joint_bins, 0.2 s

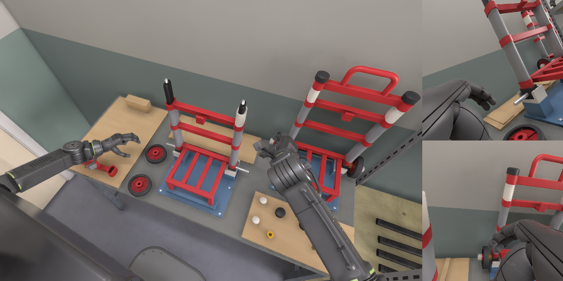R joints 50 64 -60 118 36 -52 92, 553 -207 340, 26 48 -84, 94 -33 10, 54, tips 12 6 105, 20 73 106, 5 73 105, -9 34 55, -18 34 49. L joints -14 41 -9 86 139 -28 -90, 445 289 116, 40 -49 -77, -80 23 -56, 60, tips 13 -3 104, 19 -75 105, 5 -76 105, -8 -34 55, -18 -33 50. Torso joints 821. Base. Camera 162 -223 890, 50 27 -83, 47 -88 0

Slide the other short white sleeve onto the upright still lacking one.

106 130 132 135 88 117 169 172 128 128 128 128 128 128 128 128 128 128 128 128 128 128 128 128 128 128 128 128 128 128 192 128 128 128 128 128 128 128 128 128 128 128 128 128 128 128 128 128 128 128
